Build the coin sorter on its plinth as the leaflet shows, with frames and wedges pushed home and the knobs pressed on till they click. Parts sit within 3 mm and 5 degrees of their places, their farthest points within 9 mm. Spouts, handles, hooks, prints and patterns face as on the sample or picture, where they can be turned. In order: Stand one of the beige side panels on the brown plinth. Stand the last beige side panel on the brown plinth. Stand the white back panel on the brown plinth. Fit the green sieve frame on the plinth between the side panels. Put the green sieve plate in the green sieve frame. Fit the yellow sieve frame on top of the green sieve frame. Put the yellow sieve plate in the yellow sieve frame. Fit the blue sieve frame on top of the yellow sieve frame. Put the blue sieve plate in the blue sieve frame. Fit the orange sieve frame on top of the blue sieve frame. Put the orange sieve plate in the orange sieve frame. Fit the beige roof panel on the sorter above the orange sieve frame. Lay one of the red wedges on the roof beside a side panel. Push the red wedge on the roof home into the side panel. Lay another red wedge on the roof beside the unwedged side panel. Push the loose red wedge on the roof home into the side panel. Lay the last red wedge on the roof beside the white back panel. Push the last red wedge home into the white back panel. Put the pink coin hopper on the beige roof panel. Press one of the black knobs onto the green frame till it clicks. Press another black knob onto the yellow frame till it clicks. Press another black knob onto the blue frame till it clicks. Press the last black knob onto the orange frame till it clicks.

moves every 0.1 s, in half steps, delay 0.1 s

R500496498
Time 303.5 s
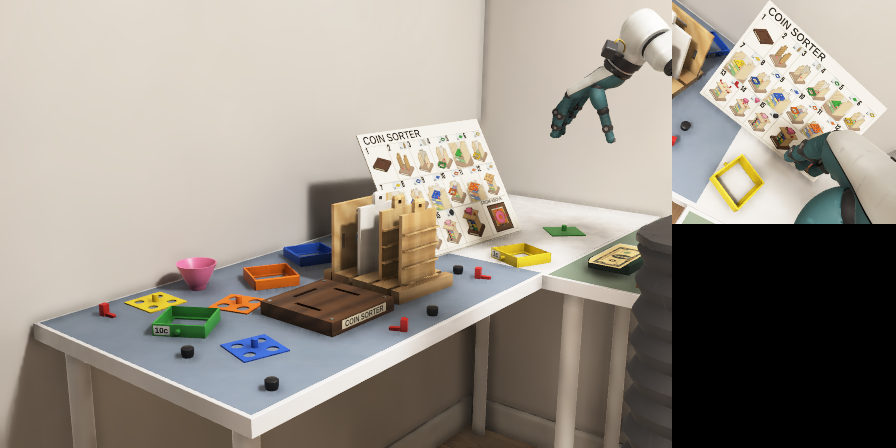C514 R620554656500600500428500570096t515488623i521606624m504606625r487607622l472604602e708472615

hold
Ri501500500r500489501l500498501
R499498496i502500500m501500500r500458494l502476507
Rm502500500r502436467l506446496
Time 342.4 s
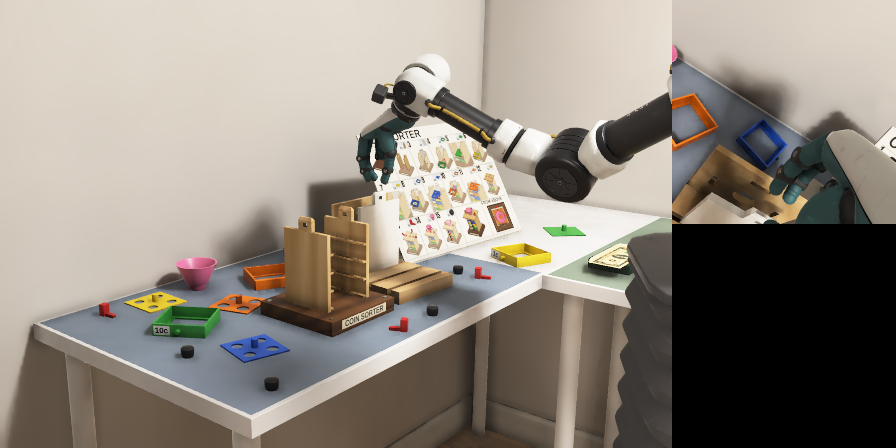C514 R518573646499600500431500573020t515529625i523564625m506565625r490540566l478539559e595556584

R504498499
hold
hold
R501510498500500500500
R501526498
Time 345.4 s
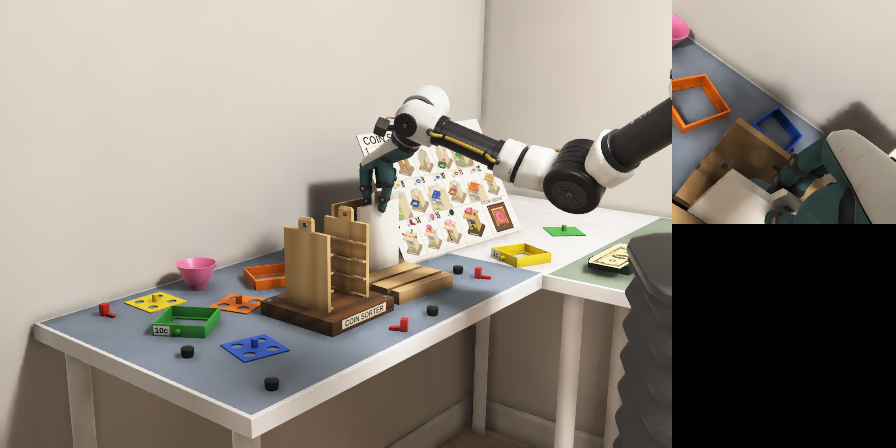C514 R519587646500600500430500571004t516537625i524556626m507556625r490540560l479540554e598561582

R501488498r500501497l500501498
R501474498
R501454498
R501438498r500501498l500501498
R496438493
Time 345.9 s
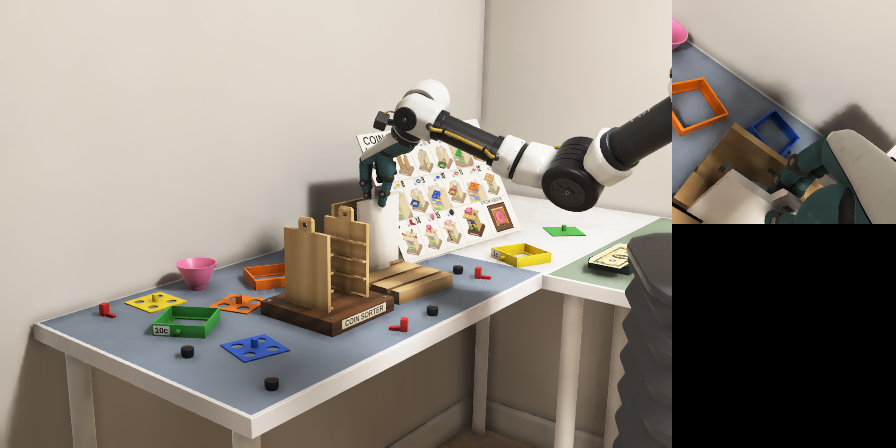C514 R519583646500600500430500571004t516537625i524556626m507556625r490541558l478541553e598560583

R485450487500502500500
R464470478498506499500r499501499
R441484467498510499500
R427492452499510496500
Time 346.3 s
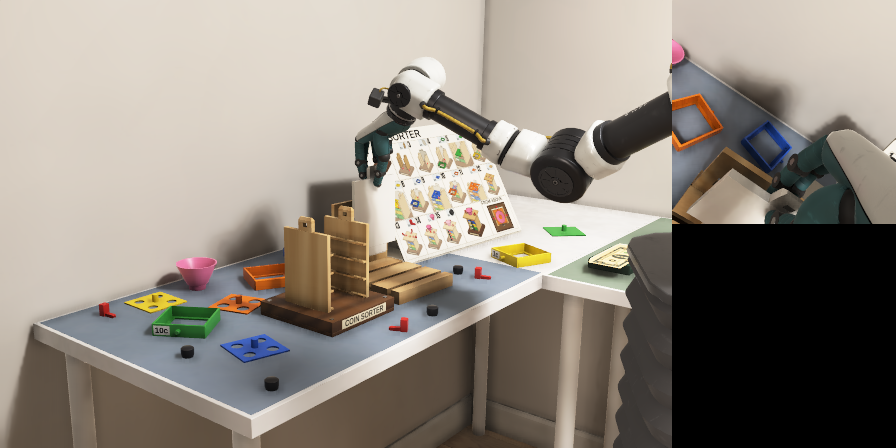C514 R515574644500600500431500573004t516537625i524556626m507556625r490542556l478542551e591556581

R420494439501504496500
R421496428503498497500
R428498423504490499500
R433500417502486500500
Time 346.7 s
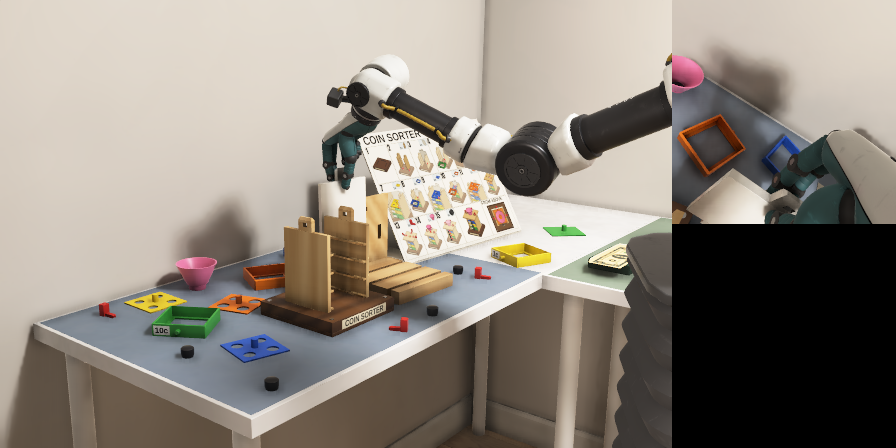C514 R499573633503600499434502575004t516537625i524556626m507556625r490543556l478542551e575551570

R438498414500484502500
R448500420499486504500
R461502431499488506500
R476508450
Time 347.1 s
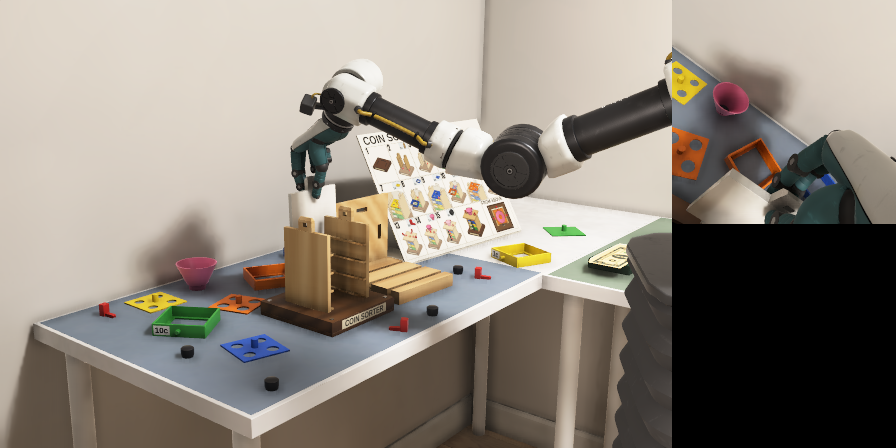C514 R486574617502600500427501568004t516537625i524556626m507556625r490543556l478542551e568551560

R489518472500496502500
R499518488
R501510496
hold
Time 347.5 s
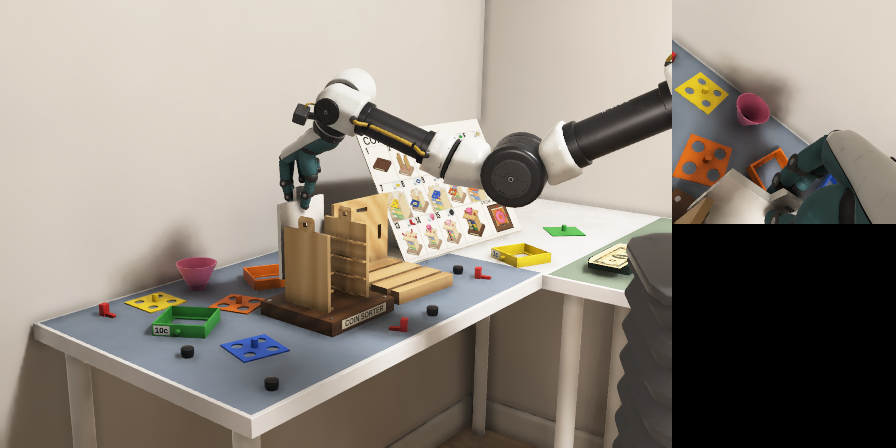C514 R482578610500600500424500565004t516537625i524556626m507556625r490543556l478542551e567553556

hold
hold
hold
R507502494
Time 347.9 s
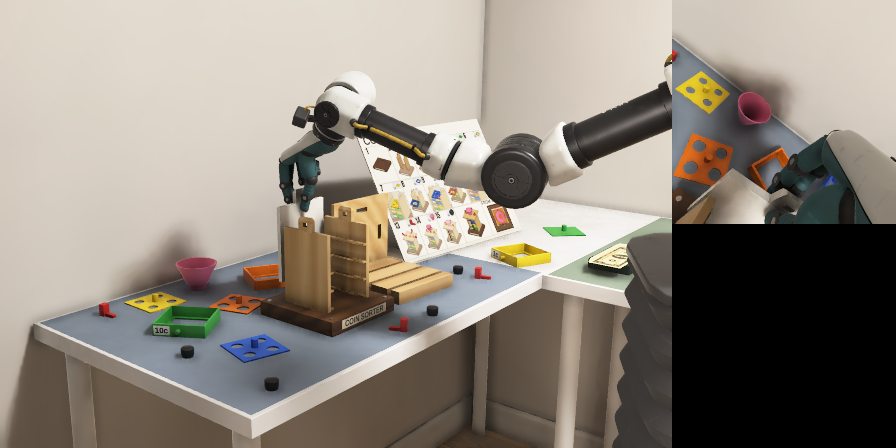C514 R482578610500600500424500565004t516537625i524556626m507556625r490543556l478542551e567554556

R510508491500500502500
R512512489502500501500
R508510492502498501500
R505510495
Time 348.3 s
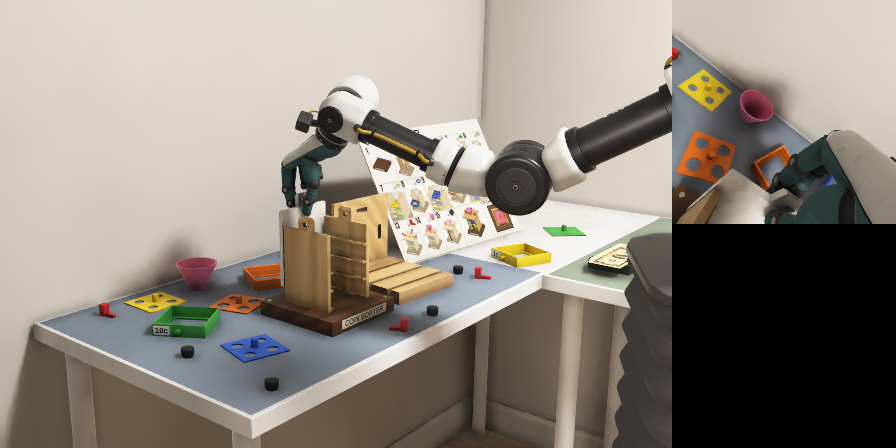C514 R483580609499600501424499565004t516537625i524556626m507556625r490543556l478542551e569557556

R503510497
R503510497
R503508497
Rt502512496m499494498
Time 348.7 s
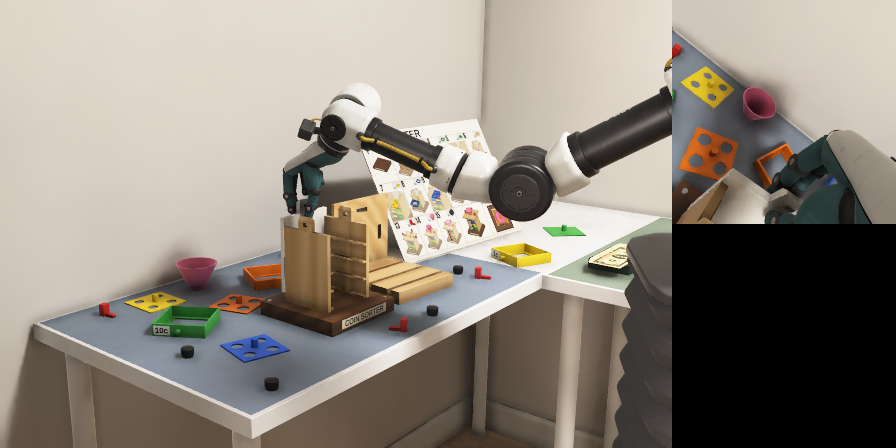C514 R484583609499600501424498564003t516538625i524556626m507556625r490543556l478542551e570558555

R501504498
hold
hold
hold
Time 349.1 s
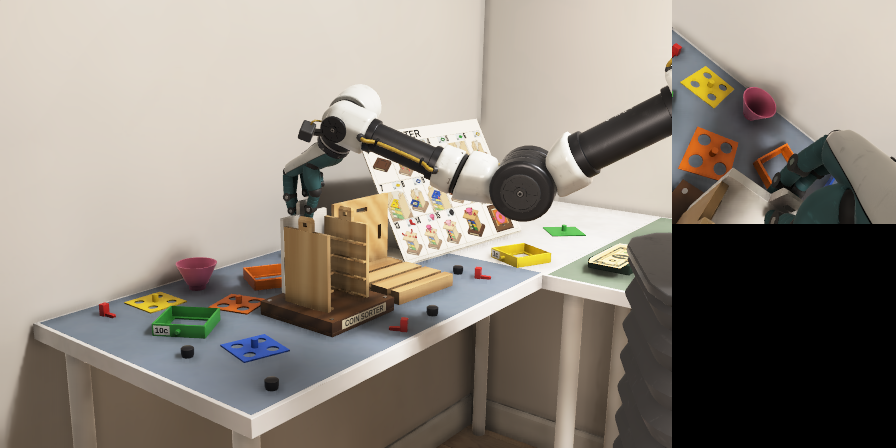C514 R484583609499600502424498564003t516538625i524556626m507556626r490543556l478542551e570558555

R503510497t503523490i497488495m499489494r500500501l500500501
R503516497t505537480i496481491m498482490
R503522497t507543473i495477488m498478487
R503526497l501500500
R503530495t506544473r500501499
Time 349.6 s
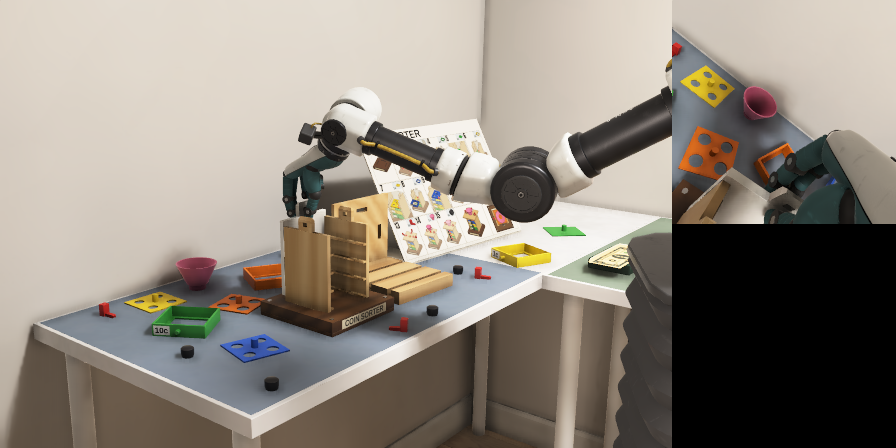C514 R484585609498600502424498565001t517538624i528555625m507555625r490542557l478542552e570559555

R503528495t507543473i494477488
R505516497
R505500497
hold
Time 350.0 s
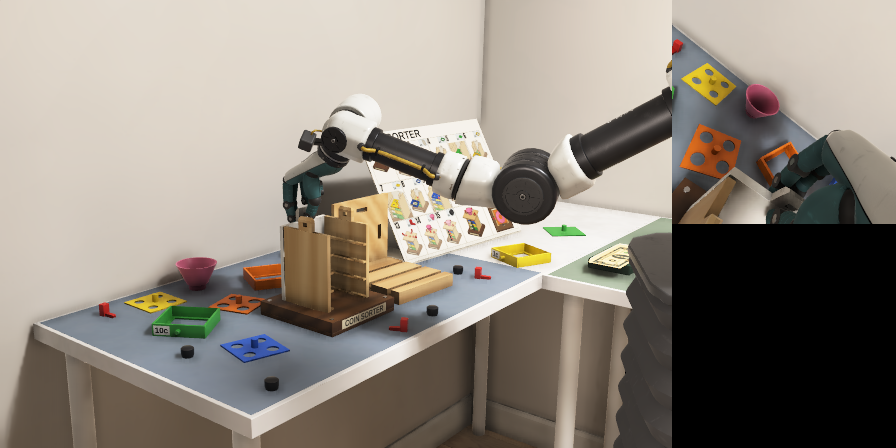C514 R484587609498600502424497564001t515539624i524555625m506555625r490543556l478542551e571559555

R503500497500500500500
hold
hold
R503498495
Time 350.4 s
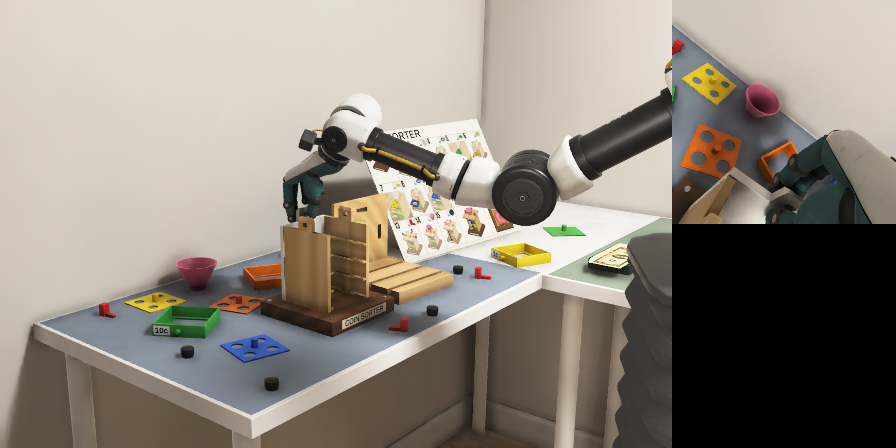C514 R484587609498600502423498564001t516539624i524555625m506555625r490543556l478542551e571560555

R505496495t505534482i496482492m499483491
Rt502512496i498494498m500494498
Rt500499500i499501500m500501500
Rt499497500i497503500m500503500
Rt500495499i499505499m500505499
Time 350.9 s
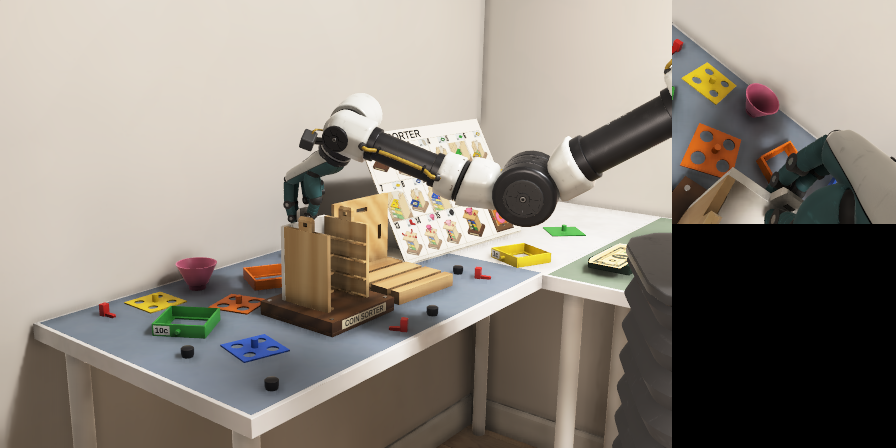C514 R484587609498600502424498564004t516538624i525557626m506556626r490543556l478542551e571560555

Rt500491500i500508499m500508499r500498503l500499502
Ri499508499m500508499r500499503l501498505
Rt499496500i500504500m500504500r500498506l500499504
R502494500t499499500r500499503l500499502
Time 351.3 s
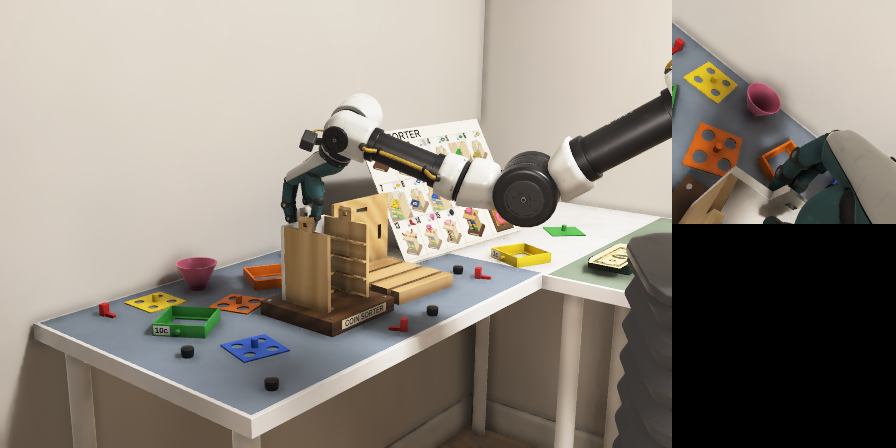C514 R484587609499600501424498564019t516530624i524564625m506564625r490542559l478541553e571560555

R502482500i500498500m500499500r500500502l500500502
R501468498i500499500m500499500r500500502
R501450498
R501438498m500500501r500499504l501499503
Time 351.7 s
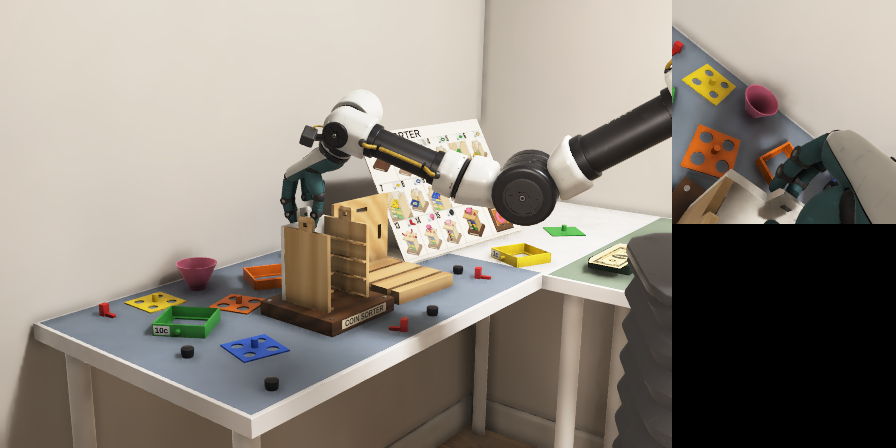C514 R484583609499600501424498564021t515529624i524564625m506565625r490541563l478540557e570559555

R501432498t501509498i499497499m500497499r500499502l501499502
R501434498t500502500i500498500m500498500r500499502
R501446498t501511497i499495499m500494498r500500499l500500499
R501460498t500497501i500500501m500500501r500500501l500500501
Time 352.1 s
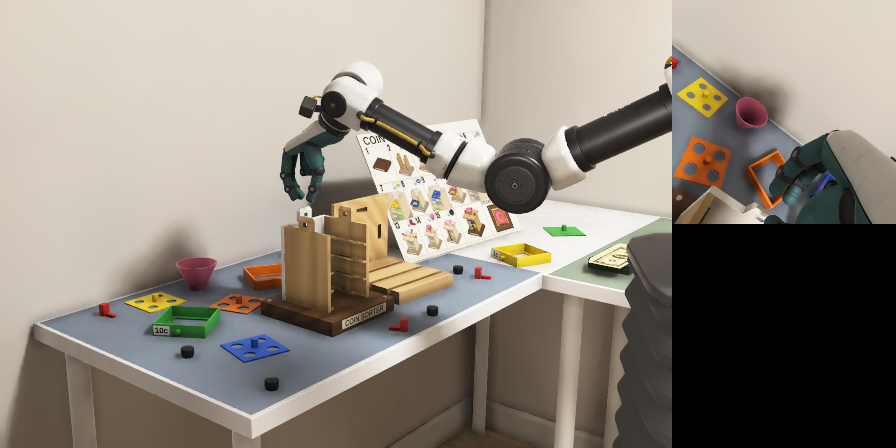C514 R484572609499600502424498564014t515534623i523563624m506563625r490540565l479539559e568555556

R503478497t501507498i500498500m500496499r500500499l500500499
Rt499494502i501502501m500502501r500500501l500500501
hold
hold
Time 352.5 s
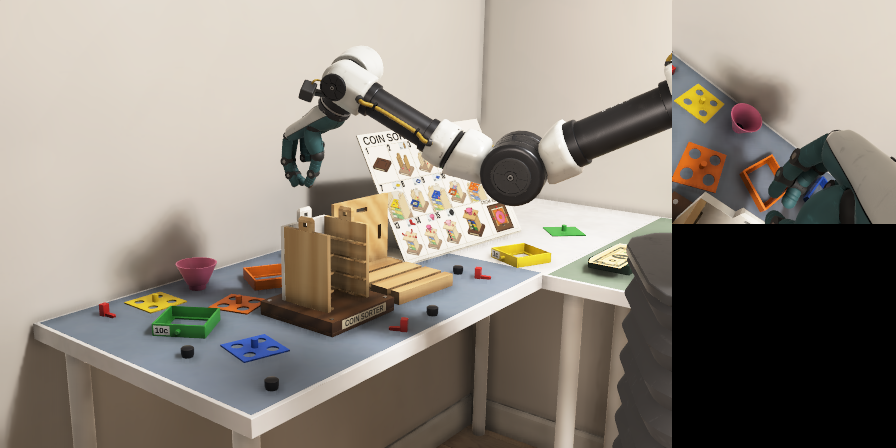C514 R484567609499600502423498564011t515535623i524562625m506561625r490540565l479539559e567553557

hold
Rt500499500 B502500506
B505499515
B508498526
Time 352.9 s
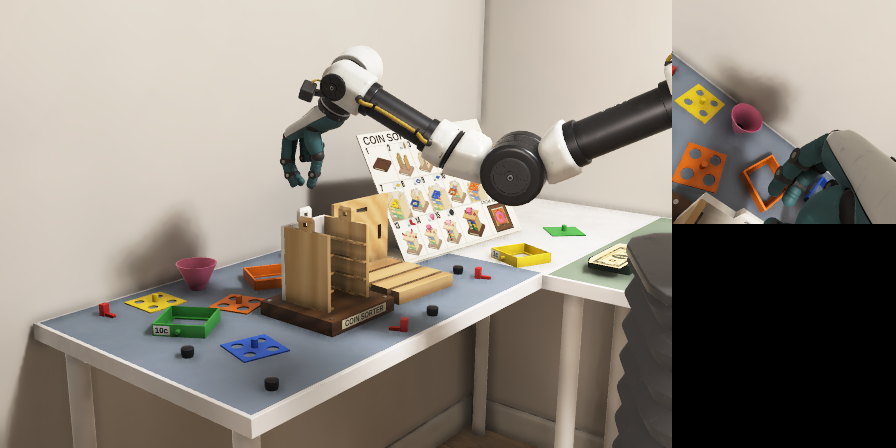C514 R483567608498600501423498564017t515531624i524563625m506562625r490540566l478539560e566553556

B512498537
B515498546
B518498554
B520498562
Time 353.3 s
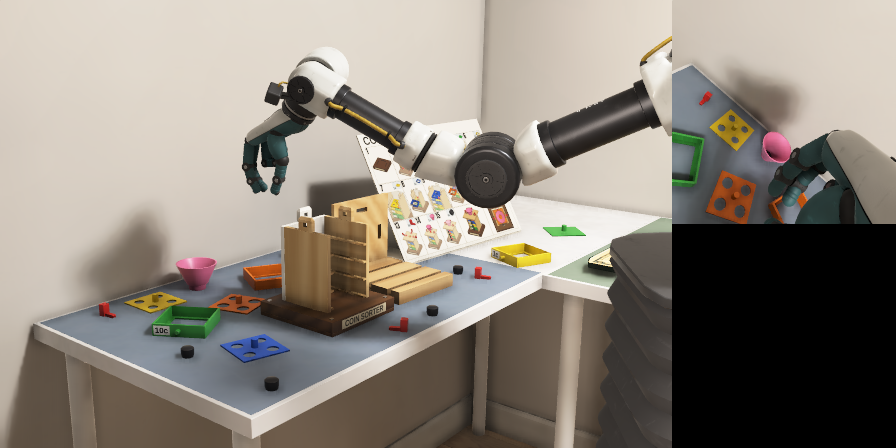C514 R466568594498600501417498555017t515531624i524563625m506562625r490540566l478539560e553552551

B522497569
B523497573
B524497575
B525497577
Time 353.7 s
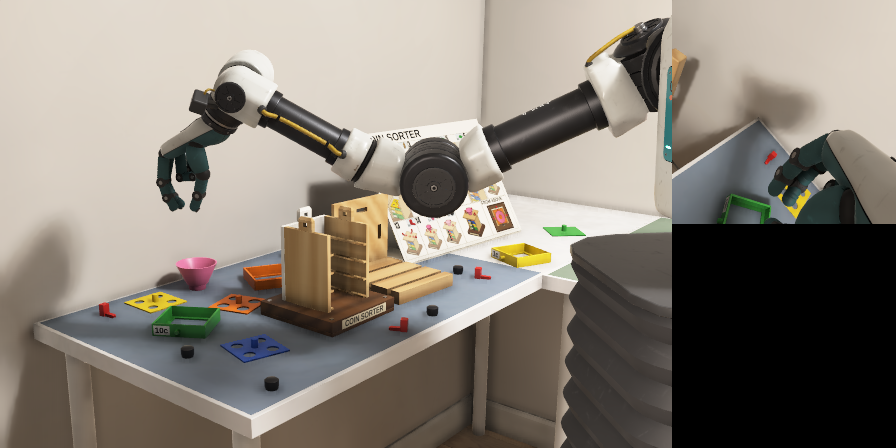C514 R432568555498600501406498534017t515531624i524563625m506562625r490540566l478539560e525553532

B525497579
B524498576
B523498573
B522497569
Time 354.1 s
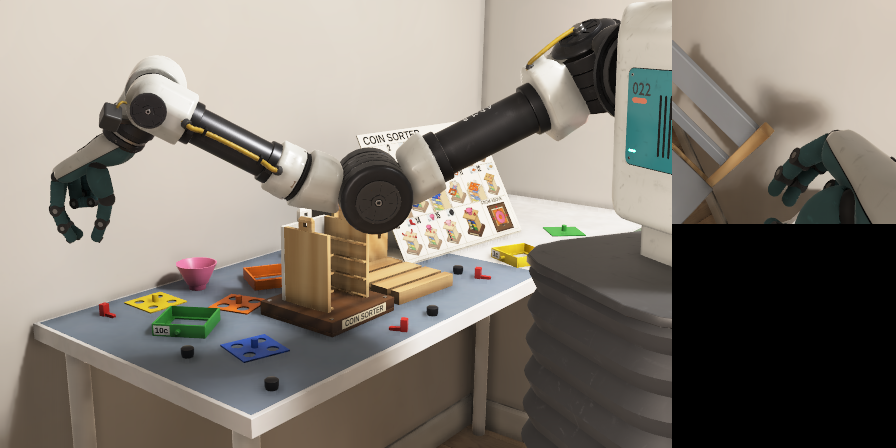C514 R411568515498600501401498514017t515531624i524563625m506562625r490540566l478539560e509553514

B520497563
B518498556
B516498549
B513498539
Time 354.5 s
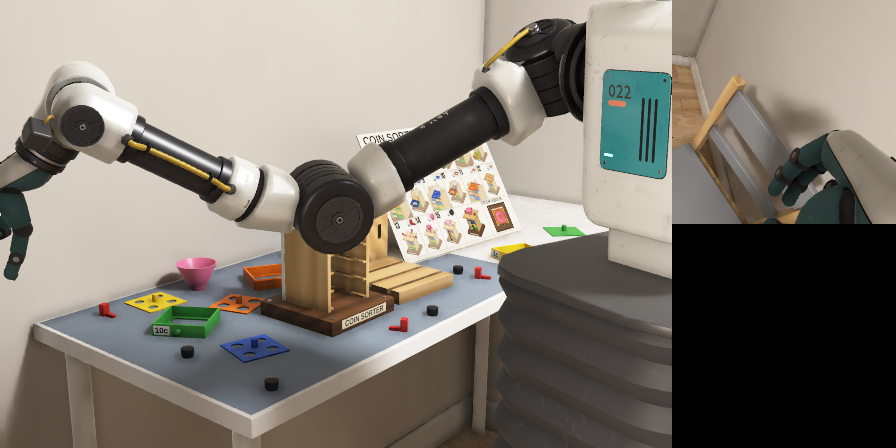C514 R399568474498600500400498494017t515531624i524563625m506562625r490540566l478539560e496553493

B510498529
B506499519
hold
hold
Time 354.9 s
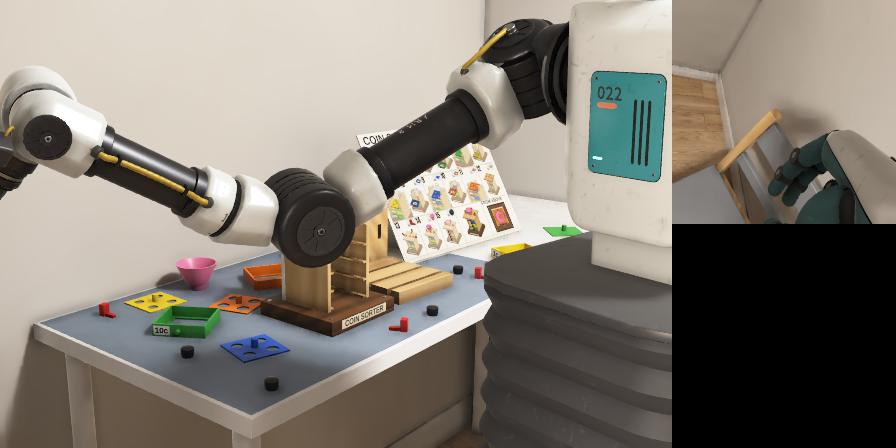C514 R396568453498600500401498485017t515531624i524563625m506562625r490540566l478539560e490553481

hold
hold
hold
hold
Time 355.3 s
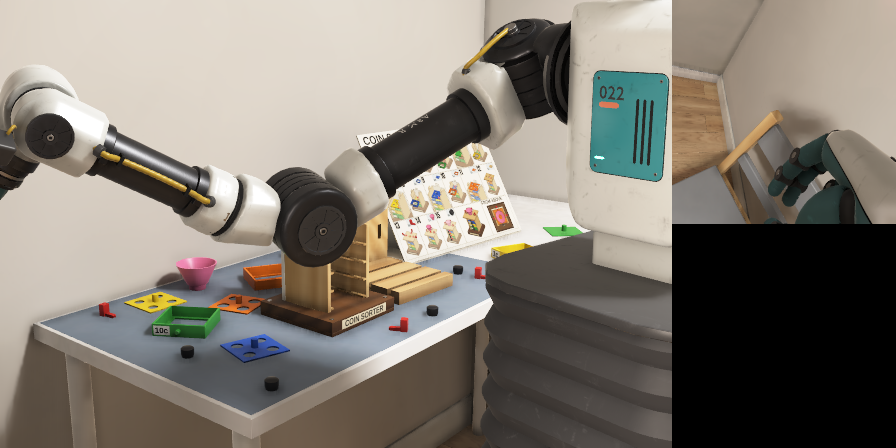C514 R397567453498600500401498485017t515531624i524563625m506562625r490540566l478539560e490553481

hold
hold
hold
hold
hold
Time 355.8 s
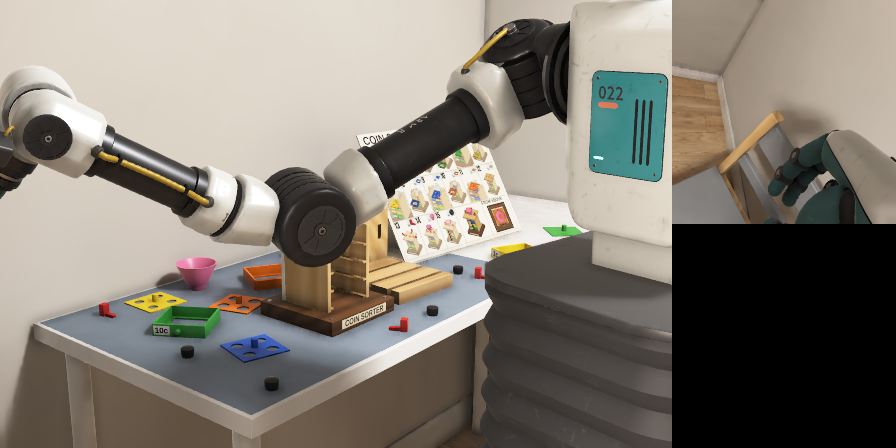C514 R397567453498600500401498485017t515531624i524563625m506562625r490540566l478539560e490553481

R507500513500506500500
R511506528500512502500
R516514550502522501500
R522520565502530501500
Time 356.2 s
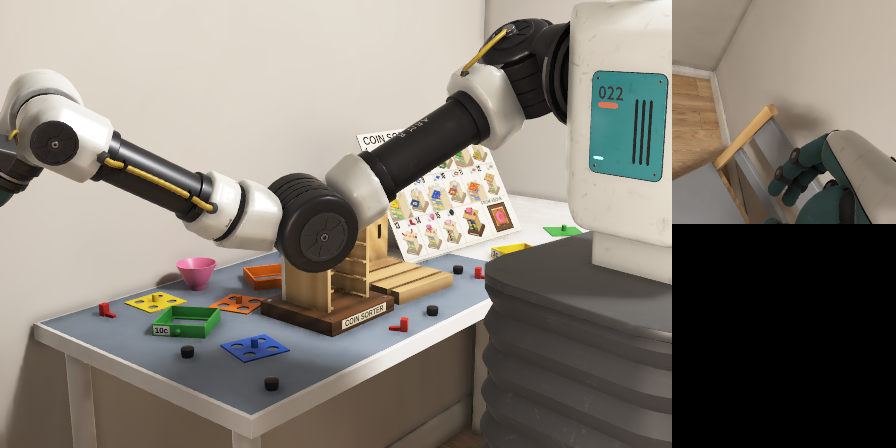C514 R398569457497600500400497490017t515531624i524563625m506562625r490540566l478539560e491555483

R525524578502536501500
R526528582502538501500
R525528587503540503500
R526528584503538503500
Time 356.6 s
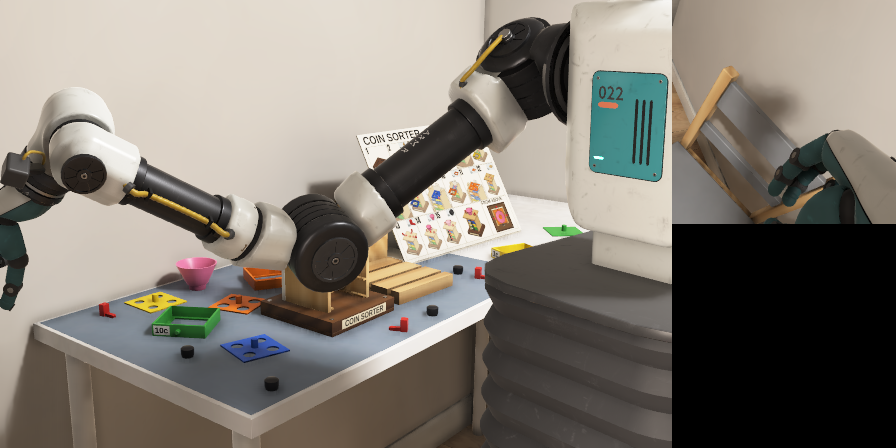C514 R402576475496600503402496519017t515531624i524563625m506562625r490540566l478539560e495566494

R526528584502538501500
R527528586502540501500
R525528587502540501500
R527528586502540501500
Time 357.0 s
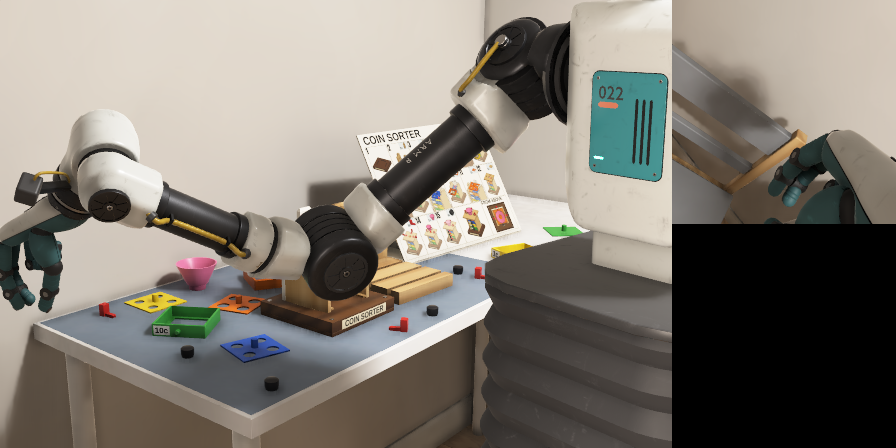C514 R407581491496600505410494542017t515531624i524563625m506562625r490540566l478539560e498570503

R526528584504538501500
R526528584504538501500
R524528585502540501500
R525528587503540503500
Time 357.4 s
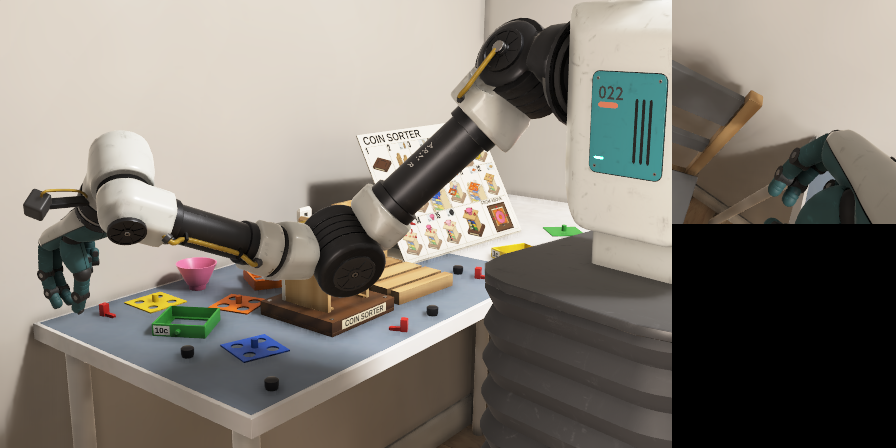C514 R412588509497600508425492565017t515531624i524563625m506562625r490540566l478539560e501573515

R525528587503540503500
R527528586502538501500
R526528584502538501500
R524528585504540501500
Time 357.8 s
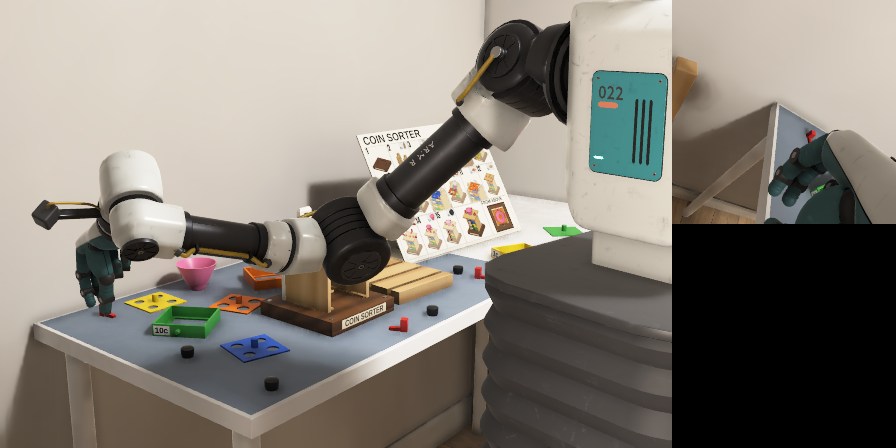C514 R416594526497599510446490583017t515531624i524563625m506562625r490540566l478539560e504573527

R525528587504540501500
R524526585502538501500
R527526586503538503500
R527528586503540503500
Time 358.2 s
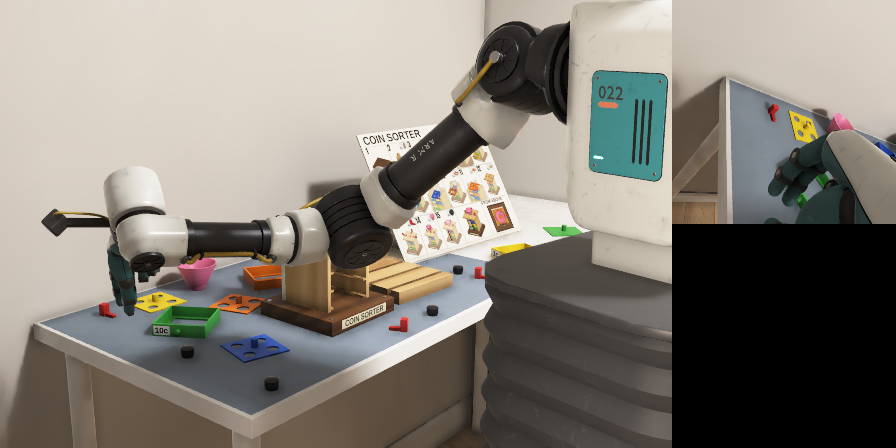C514 R421601544499599513471488595017t515531624i524563625m506562625r490540566l478539560e505570537

R524528585502540501500
R524528585502540501500
R523524579504536501500
R522522573504532501500
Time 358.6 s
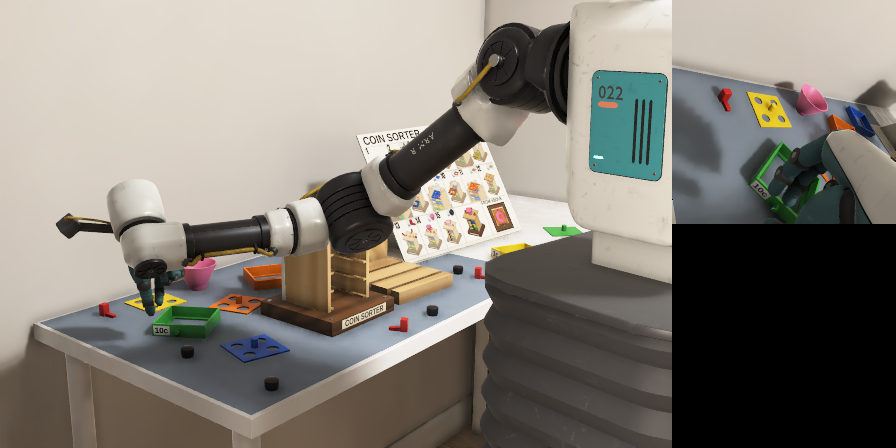C514 R426608562502599514499486599017t515531624i524563625m506562625r490540566l478539560e506567544

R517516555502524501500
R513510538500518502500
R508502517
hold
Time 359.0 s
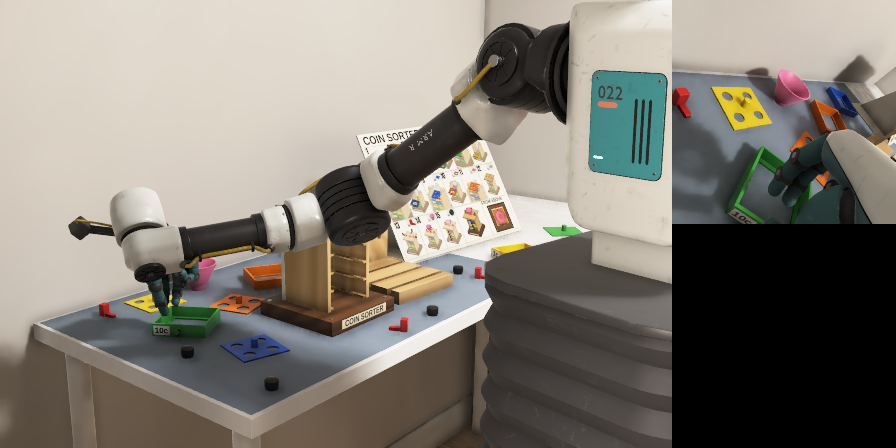C514 R429611572503599515515485598017t515531624i524563625m506562625r490540566l478539560e505565546

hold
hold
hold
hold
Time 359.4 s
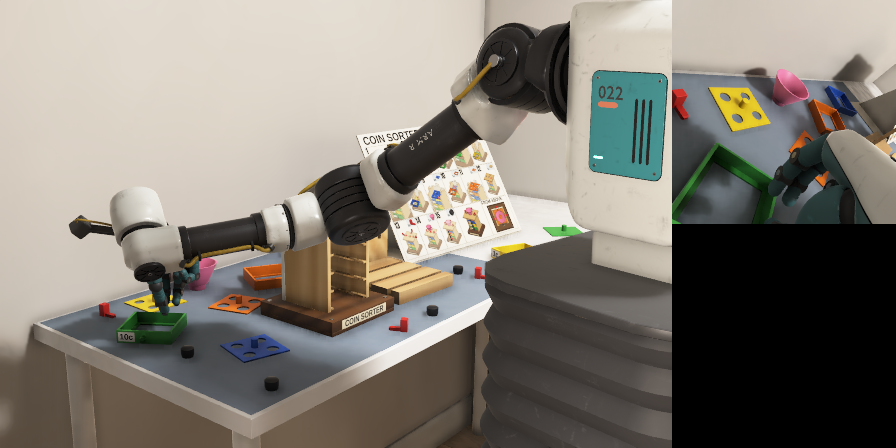C514 R429611573503599515515485598017t515531624i524563625m506562625r490540566l478539560e505564546

R507488504500504500500
R511478512500508500500
R512472514500510500500
R511474512500508500500
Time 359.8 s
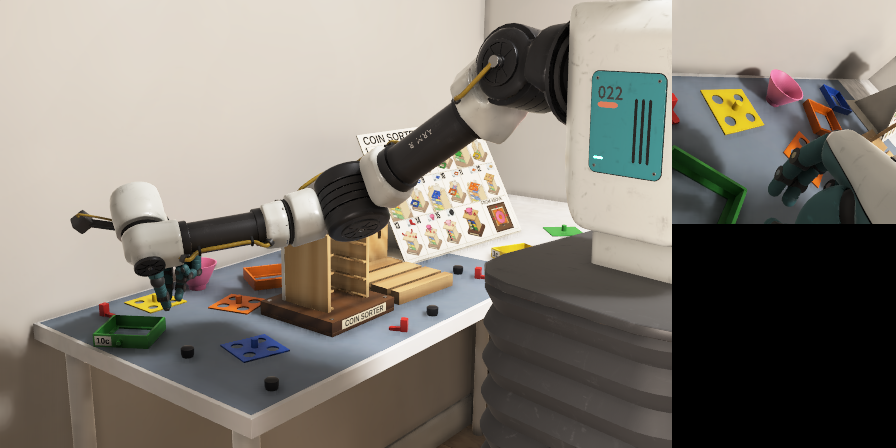C514 R430608574504599515519485597017t515531624i524563625m506562625r490540566l478539560e505562548

R508482508
hold
hold
hold
B498498504
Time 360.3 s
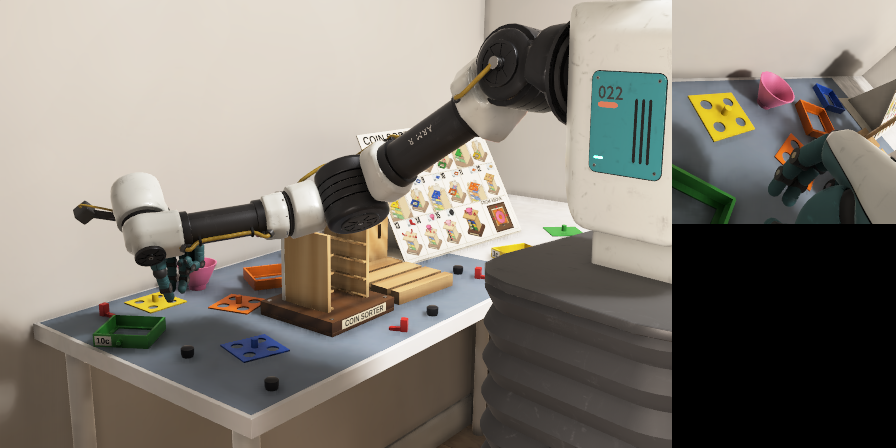C514 R430607576504599515521485597017t515531624i524563625m506562625r490540566l478539560e505561550

B494492516
B489484531
B485478542
B483475547
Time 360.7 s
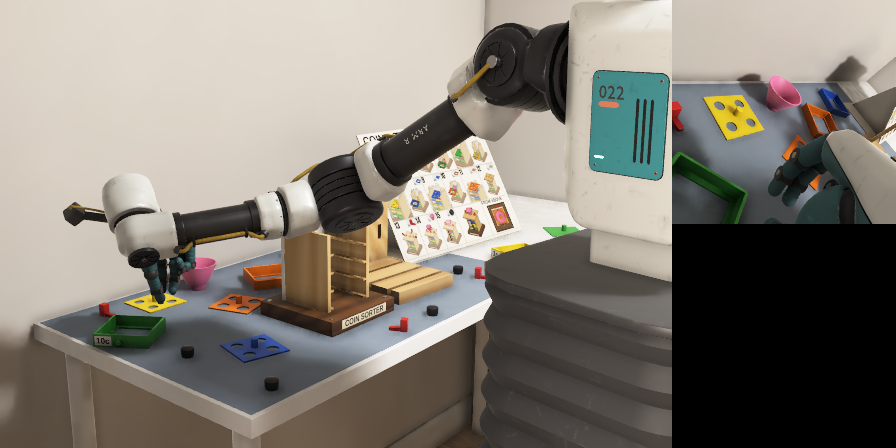C514 R426606571503599515516485597017t515531624i524563625m506562625r490540566l478539560e501561550

B484476546
B487481537
R504492493 B492489522
hold
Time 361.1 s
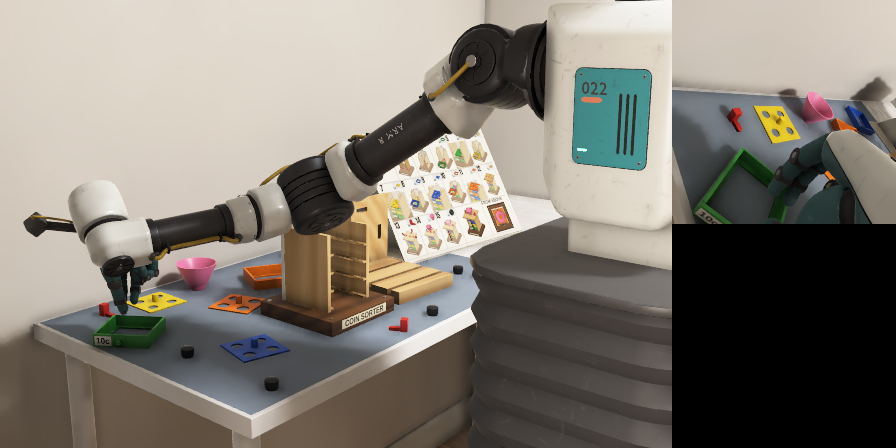C514 R413607562502599515503485599017t515531624i524563625m506562625r490540566l478539560e491561549

hold
hold
hold
hold
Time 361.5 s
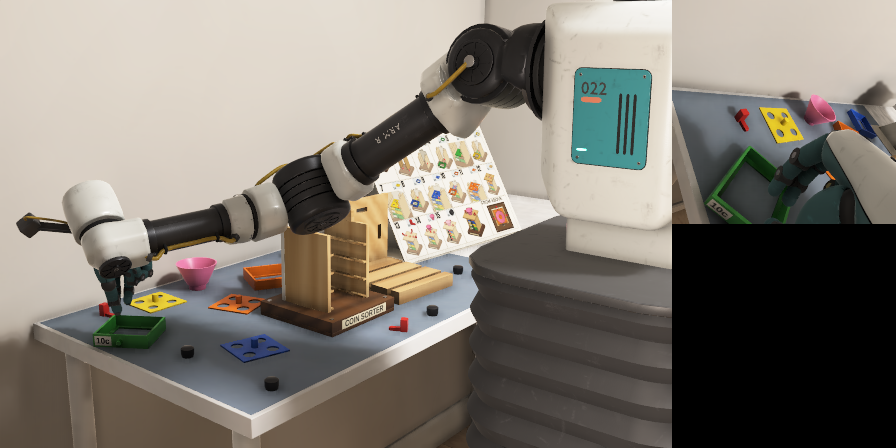C514 R412606559501599516502484599017t515531624i524563625m506562625r490540566l478539560e490561549

hold
hold
hold
R513504509500506500500
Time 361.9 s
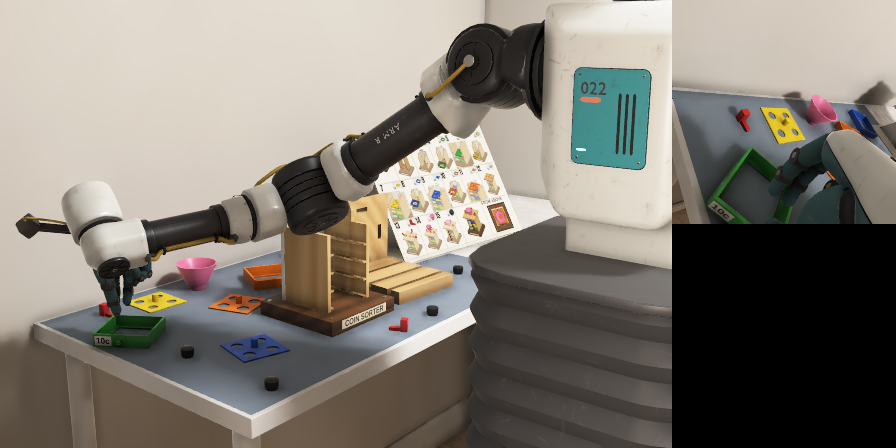C514 R412607560501599515502485599017t515531624i524563625m506562625r490540566l478539560e490561549

R520514522500512500500
R523520527500514500500
R523518525502512500500
R516510517
